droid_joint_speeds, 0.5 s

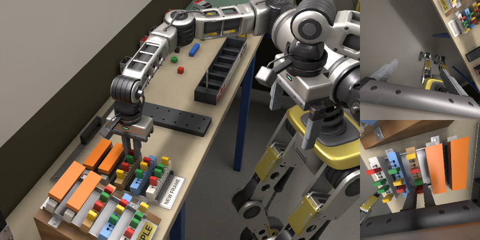R joints 90 8 -97 58 -86 85 -1, 548 -41 935, 0 0 -100, 77 -64 0, 17. L joints -4 128 40 111 -42 101 -138, 297 272 1222, 0 0 -100, 0 -100 0, 110. Torso joints 416. Base. Camera 688 782 1735, -24 -73 -64, -95 32 0

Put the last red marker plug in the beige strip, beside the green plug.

[-0.04, -0.01, -0.01, -0.02, -0.02, -0.04, -0.01, 1.00, -0.01, 0.01, 0.00, -0.01, 0.00, 0.00, -0.01, 0.00, -0.001, 0.000, 0.000, 0.000]
